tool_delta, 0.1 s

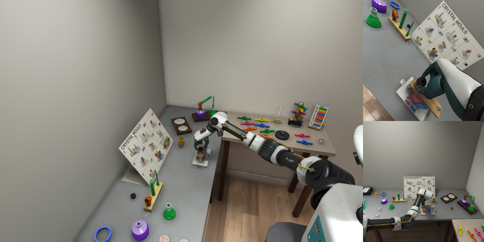R 91 843 938, 0 100 -1, -100 0 -7, 13, tips 15 28 124, 15 66 125, 7 45 63, -10 42 56, -22 42 51. Base. Camera 974, -2 56 83, 100 3 0

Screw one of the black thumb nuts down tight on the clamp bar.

R500500502500500500487t501512496i502488496m500500500r500500500l501499501
